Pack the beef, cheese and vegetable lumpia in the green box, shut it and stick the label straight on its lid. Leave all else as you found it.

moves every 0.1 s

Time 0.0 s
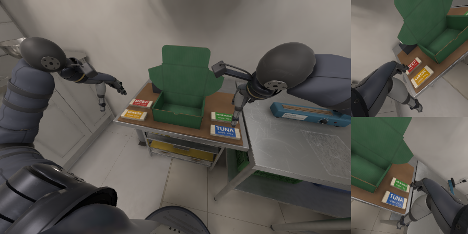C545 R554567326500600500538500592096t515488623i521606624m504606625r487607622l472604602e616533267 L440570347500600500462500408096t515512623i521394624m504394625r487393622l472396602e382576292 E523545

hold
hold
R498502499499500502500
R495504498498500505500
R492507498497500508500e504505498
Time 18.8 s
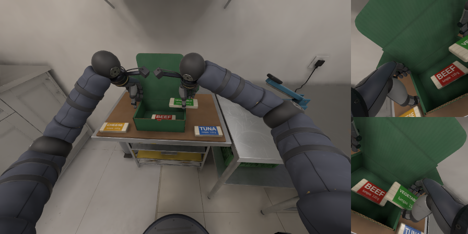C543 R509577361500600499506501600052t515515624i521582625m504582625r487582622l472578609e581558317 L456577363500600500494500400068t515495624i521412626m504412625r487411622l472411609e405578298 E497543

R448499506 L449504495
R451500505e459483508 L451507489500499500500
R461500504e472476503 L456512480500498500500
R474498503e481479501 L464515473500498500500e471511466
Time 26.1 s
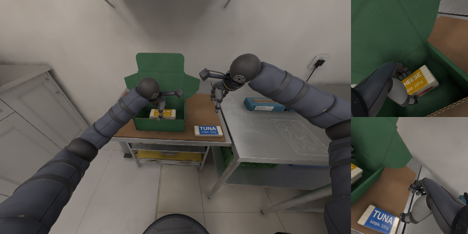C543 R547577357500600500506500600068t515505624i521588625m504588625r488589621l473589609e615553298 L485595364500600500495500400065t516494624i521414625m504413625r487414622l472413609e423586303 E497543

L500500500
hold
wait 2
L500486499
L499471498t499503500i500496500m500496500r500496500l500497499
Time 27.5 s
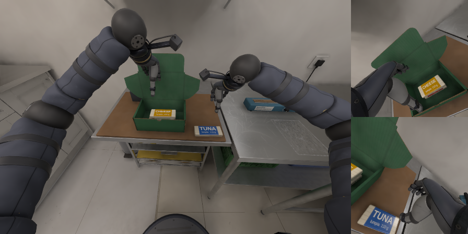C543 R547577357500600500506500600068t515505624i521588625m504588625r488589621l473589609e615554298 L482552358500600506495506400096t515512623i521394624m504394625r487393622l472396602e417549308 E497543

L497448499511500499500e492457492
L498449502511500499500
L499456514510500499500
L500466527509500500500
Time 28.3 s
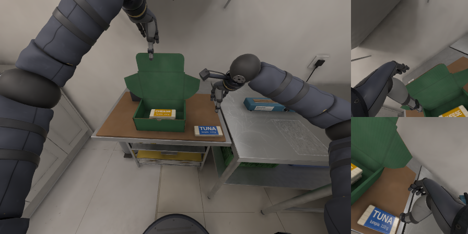C543 R547577357500600500506500600068t515505624i521588625m504588625r488589621l473589609e615554298 L482526378501597525495525403096t515512623i521394624m504394625r487393622l472396602e423532308 E497543

L501501514
L500500507
hold
hold
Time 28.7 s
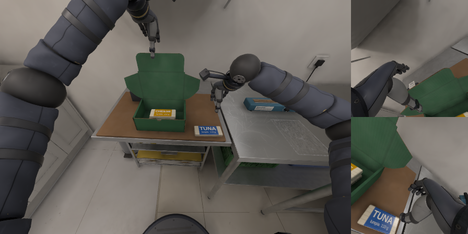C543 R547577357500600500506500600068t515505624i521588625m504588625r488589621l473589609e615554298 L482526382501597526495526403096t515512623i521394624m504394625r487393622l472396602e425532308 E497543

hold
L500500500
L500502501
L500515504
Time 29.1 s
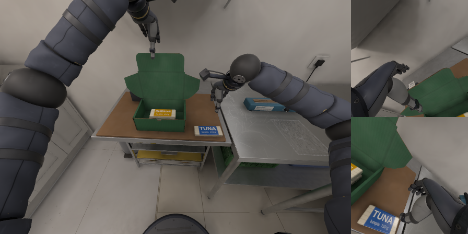C543 R547577357500600500506500600068t515505624i521588625m504588625r488589621l473589609e615554298 L482527383501597526495526404096t515512623i521394624m504394625r487393622l472396602e425532309 E497543

L500529507e493516502
L500541511e491522502
L501546511e492525502
L500541506501500500500
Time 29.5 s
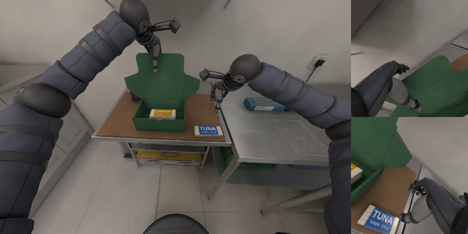C543 R547577357500600500506500600068t515505624i521588625m504588625r488589621l473589609e615553298 L482544387501597526495526404096t515512623i521394624m504394625r487393622l472396602e422541309 E497543

L500530499503500500500
L499518492508500499500
L499511487514500499500
L499510484517500499500
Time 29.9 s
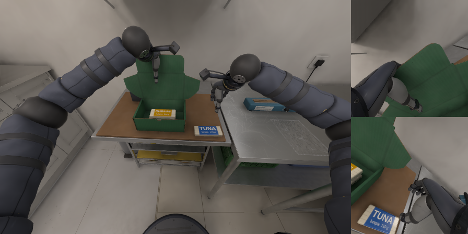C543 R547577357500600500506500600068t515505624i521588625m504588625r488589621l473589609e615554299 L482550384502591541495541409096t515512623i521394624m504394625r487393622l472396602e415549308 E497543

L499514485518500499500
L499519488518500498500
L499525492518500498500
L499529497517500498500
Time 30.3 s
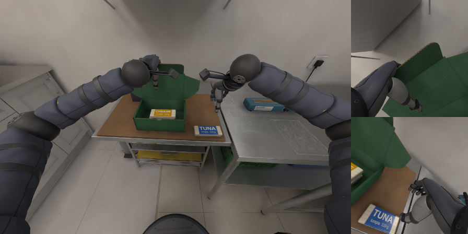C543 R547577357500600500506500600068t515505624i521588625m504588625r488589621l473589609e615554299 L482554379502577564495564424096t515512623i521394624m504394625r487393622l472396602e407558305 E497543

L500526502518501497500e487528489
L500519503519501497500
L500517503520500498500
L500518505519500498500
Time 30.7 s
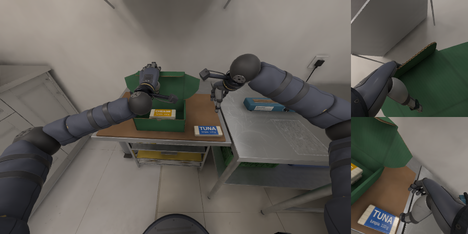C543 R547577357500600500506500600068t515505624i521588625m504588625r488589621l473589609e615554299 L482561379504556583496583444096t515512623i521394624m504394625r487393622l472396602e404570300 E497543

L500517507515500498500
L500504503503500499500
L499493497489500500500
L497485496482500501500i499505502e498472507
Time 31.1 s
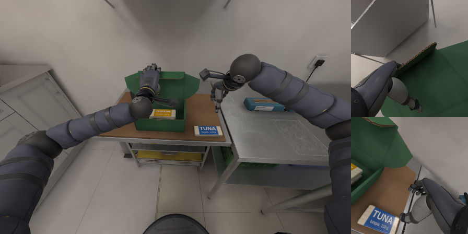C543 R547577357500600500506500600068t515505624i521588625m504588625r488589621l473589609e615554298 L482561379505558582497582442096t515512623i521393624m504394625r487393622l472396602e404573299 E497543

R500499501500500501500t500504500i500496500m500496500r500496500l499498500 L495481497481500501500
R501496503503504505500t500505500i500498500m500499500l499498500 L492480499481500501500i500501500
R502494506506509510500t500503500i500497500m500497500l499500500 L488481501482500500500t500493501i500504501m500505500r500504500l500502502
R503493508507511513500t500504500i500498500m500499500l499502499 L479484502486499496500i500505500r500505500l500503502
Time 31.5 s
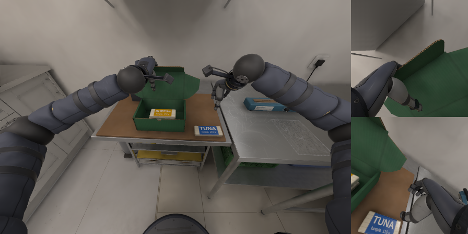C543 R547575359490599506514496599061t515509624i521585625m504586625r488585621l473584611e616554297 L478553378504577563497563423095t515509624i521401626m504397625r487396622l472396603e403560301 E497543

R503492508507512514500t500500501m500498500 L469488503490497492500i500502500m500505500
R502493508507512513500t500499500e508502492 L456494504494495487500t500495501i500497499m500501500r500503500l500503501e473500481
R502493508508512513500t500499500 L448497505497494484500t499500500i501494498m500502500e468506475
R502492508508512513500 L445499505499493482500r500502500e467510471
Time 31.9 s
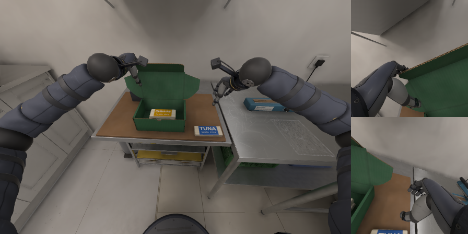C543 R548572363473594520533490594060t515509624i521584625m504584625r488585621l473583611e620556294 L459551380516580558515556418088t515504624i521403627m504400625r487399622l472401605e393560294 E497543

R502493507507512514500 L447500504499493482500t500496500i500496498m500504500r500503500l500498499
R503493508507511514500 L456503504498493484500t500487500i500505498m500512500r500511500l500504503
R503494508507511513500 L466505503498494485500m500512500r500512500l501512505
R503493508507512513500 L474506502498494485500t500495500i500505498m500511500r500511500l501513505
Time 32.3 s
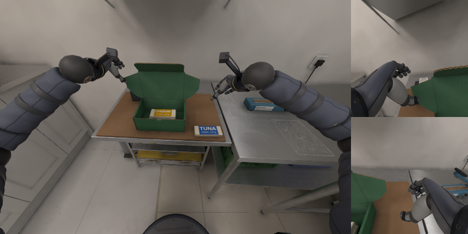C543 R548568367460584535551489585060t515509624i521584625m504584625r488585621l473583611e621559291 L442552381530576558535548419068t515493624i521409625m504412625r488411622l472408608e384564284 E497543

R502493507507512513500 L479506502497493484500t500496500i500508499m500505500r500505500
R501493507508512513500 L481507502497493483500t500495500i500502500m500501500r500503500
R501494508508512513500 L482508501497493482500t500490500i500503501m500501500
R501495508507511514500 L482509501497493483500t500499500i500502500
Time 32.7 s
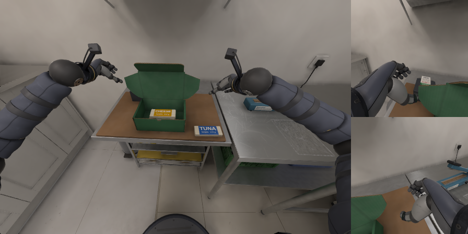C543 R549565371452571552567492574060t515509624i521584625m504584625r488585621l473583611e621562291 L434555382542569558554532422058t515487624i521412626m504415625r488415622l473413610e381568280 E497543

R501495508507511514500 L482509501497493483500t500497500i500506500m500503500e494504490
R500495509507512513500 L483509502497493483500t500504500i500503500m500501500
R499497511507511512500 L484509502497493483500
R497498521506508509500 L485509504496493483500m500499500
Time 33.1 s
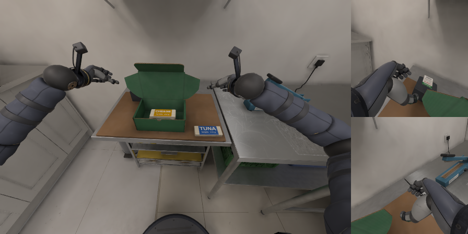C543 R548563376449555566579499562060t515509624i521584625m504584625r488585621l473583611e619566293 L427559383553560560568513428058t515490624i521416626m504416625r488415622l473413610e379570276 E497543

R494499530504504506500e486503514 L489508507497494483500
R493500532503502503500 L495508516499496487500
R494501528502501502500 L500508525500498492500
R496501517501500501500 L504505527501499496500
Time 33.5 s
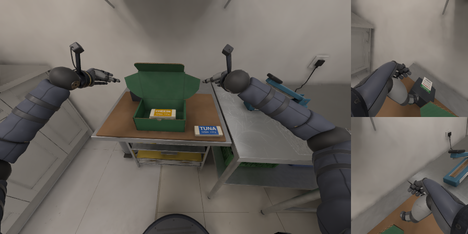C543 R546562389449550569581501559060t515509624i521584625m504584625r488585621l473583611e613567298 L426562391559551562572500431059t515490624i521416626m504416625r488415622l473413610e382573278 E497543

L507502523
L506501514
L504500507501500500500
R500500499
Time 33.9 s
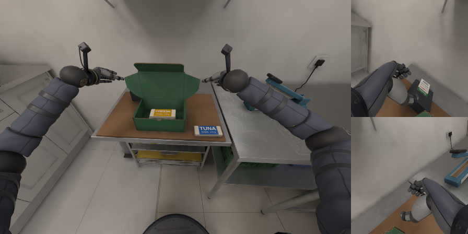C543 R545562390448550570580500559060t515509624i521584625m504584625r488585621l473583611e612567299 L428562396560550563572500431059t515490624i521416626m504416625r488415622l473413610e386574283 E497543

hold
hold
hold
R490500499 L509500497500499500500
R481501496 L518500493e502500502
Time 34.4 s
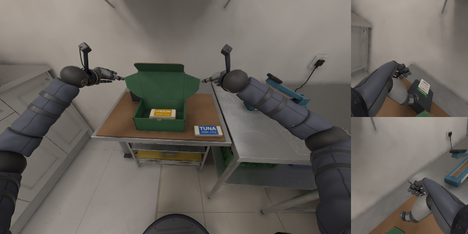C543 R544562389448550570580500559060t515509624i521584625m504584625r488585621l473583611e611568300 L429562396559550563573500432059t515490624i521416626m504416625r488415622l473413610e386575283 E497543

R482501488501502500500 L516501486501498500500
R489501479502505500500 L508501478501496500500
R490501474501505500500 L506501473501495499500
R487502474501503500500t500495500e496501503 L509502474501497499500t500504500
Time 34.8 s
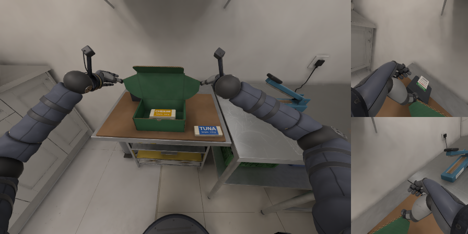C543 R539563382452549573584499555053t514516624i521584625m504584625r488585621l473583611e608569302 L433563388556549567577501436055t514485624i521416626m504416625r488415622l473413610e384576280 E497543

R482504479501499499500t501492500 L514503478501501500500t502507500
R479504483500495498500t502489500 L518504481500506501500t502509500
R479504489498490498500t502489500 L519504487499511503500t502509500
R481503493498485497500 L518503492498515504500
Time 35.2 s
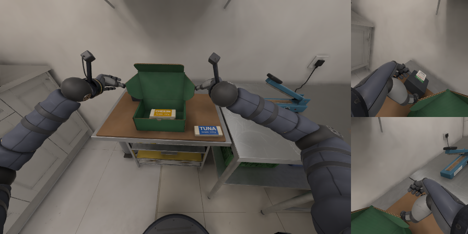C543 R532564374448550570579498561060t515509624i521584625m504584625r488585621l473583611e608570302 L439564379560550563571502430060t515491624i521416626m504416625r488415622l473413610e382577277 E497543

R485502498498482497500t501495500 L515502496498518504500
R488501500498481497500 L512501499499518503500e494490497
R490500501498482497500e512493492 L510500500499518503500
R490500501499482497500t500498500e510492493 L510500500499518503500
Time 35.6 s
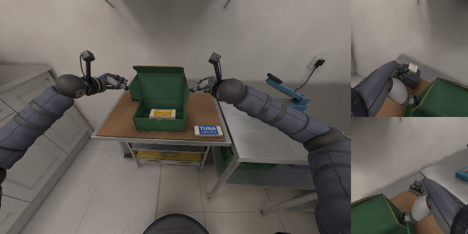C543 R525564373434554552560497580062t515507624i521584625m504584625r488585621l473583611e612568299 L445564378571554544550504414061t515492624i521416626m504416625r488415622l473413610e380573276 E497543

R490500502499482497500 L511500500499518503500t501502500
R491500502499482497500t501499500 L510500500500518503500
R491499502500482497500 L510499501500518503500
R490499501500482497500t501499500 L510499501500518503500t502502500
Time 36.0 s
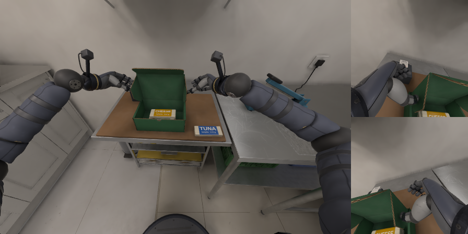C543 R521565373425558532536495593061t515508624i521584625m504584625r488585621l473583611e614566297 L450565377578558523525505403061t514492624i521416626m504416625r488415622l473413610e381572278 E497543

R490500501499482497500t501499500 L511500500500518503500t502501500
R490500502500482497500 L511500500500518503500
R490500501500482497500t501499500 L511500500501518503500
R490500501500482497500 L511500499501518503500
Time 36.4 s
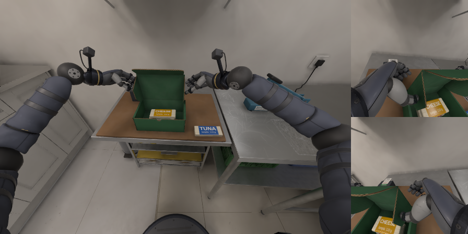C543 R517565373422562511510495599061t514508624i521584625m504584625r488585621l473583611e614564298 L454565377579562502498506400060t514491624i521416626m504416625r488415622l473413610e386572285 E497543

R489500500501482498500 L511500499501518503500t502501500
R489501500501482498500t502500500e490497509 L510500499501518503500
R490501500501482497500e490497509 L510501499501518503500
R491501498502483497500 L508502497502517502500t502500500
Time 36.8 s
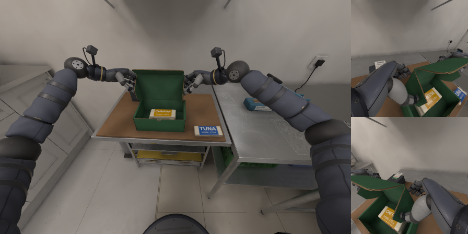C543 R512565373424565490482494598061t515508624i521584625m504584625r488585621l473583611e610563302 L458565376574565482471506405061t515492624i521416626m504416625r488415622l473413610e394570293 E497543

R493506491506489498500 L506506490507511501500
R494511484511495499500t501501500 L504510483512505500500
R496515479515498499500t501501500 L502516479514501500500
R497517479515500499500 L500518480515500499500t501499500
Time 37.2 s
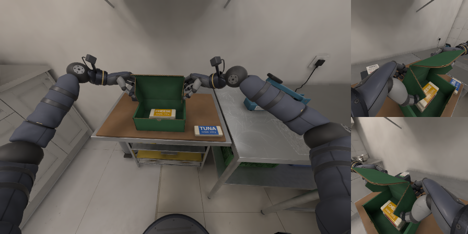C543 R510569367427568492471480594061t515509624i521585625m504584625r488585621l473583611e612566300 L460569370571568484460520410061t516492624i521415626m504416625r488415622l473413610e392576289 E497543

R498520482514500499500 L499520482514500499500
R498519485512500499500 L499518485512500499500e487516476
R499513491507500499500 L500512491507500500500
R499506496t502501500i500498500 L500505497502500500500
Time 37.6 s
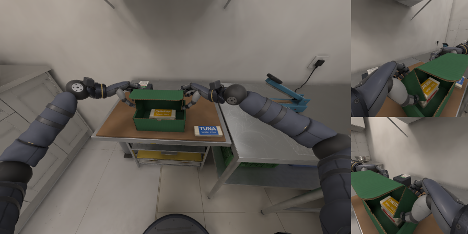C543 R510576362428569504471464589062t515508624i521585625m504586625r488585621l473583611e616571294 L460576365572570496461536415062t515492624i521414626m504414625r488415622l473413610e387583279 E497543

Rm500498500 Li500502499m500502500
R499502500499500500500t502502500i500498500r499500501 Lt501498500
Ri500498500m500497500 L498501500499499500500t501503501i500497500m500497501r500495500l500498500
Ri500497500r499499500 L487499501499496500500t501504500i500496500m500496500
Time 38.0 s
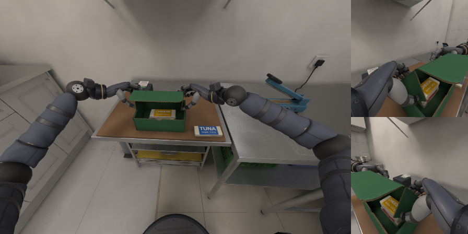C543 R509576362428569505471464589062t515508624i521585625m504586625r487586622l473584611e616571294 L459576365572570496461535415063t515493624i521415625m504414625r488414622l473413610e386583279 E497543

L476494500499492500500t501501500i500498500m500499500r500499500l500498500
Ri499497500 L476477495500489502500
Rt502503500m499496500r500499500 L482461488500488505500t499499500i500501500
L491452484500489507500t499499500m500501500
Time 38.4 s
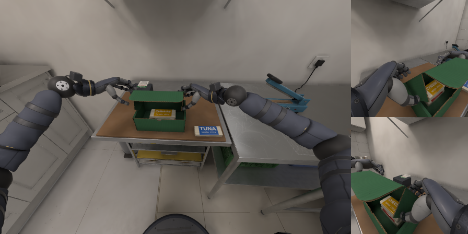C543 R509576362428569505471464589061t515508624i521585625m504585625r487585621l473584611e616571294 L451568363569572506472534410066t516494624i521412625m504413625r488412622l473412610e380577274 E497543

R500502500t502503501 L499453482500490507500
Rr501498500 L513460482500490507500
L528469481500489506500
L541482483500490505500
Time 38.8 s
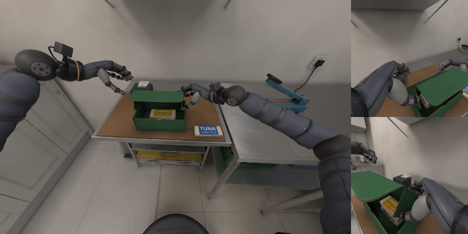C543 R510576362428569505471464589061t515509625i521585625m504585625r487585622l473584611e616571294 L455551355560579516484532407066t515493624i521413625m504413625r488413622l473412610e378566275 E497543

L548494486500491505500
Rt500503500i500497500m500498500r500499500l500500498 L550500488500491504500
Rt500507499i500495500l500497498 L548502489500492503500
Ri500496500 L538504493e521495524
